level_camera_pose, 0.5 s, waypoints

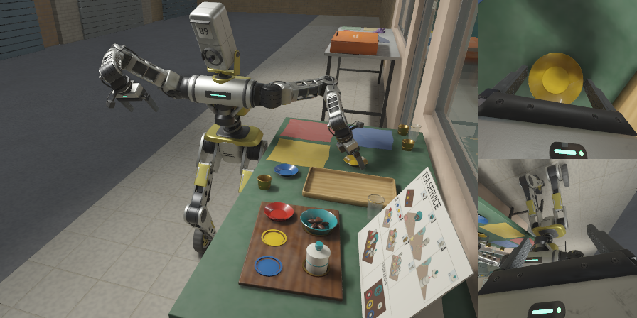R -374 490 1399, 34 81 49, -91 14 39, 110. L 506 735 1438, 50 86 9, 17 0 -98, 110. Base. Camera 755, 0 45 89, 100 0 0
R406622600534581549409514539110 L627684610550586509517500402110 B500500500

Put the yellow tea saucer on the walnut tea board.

L627684610550586509517500402102
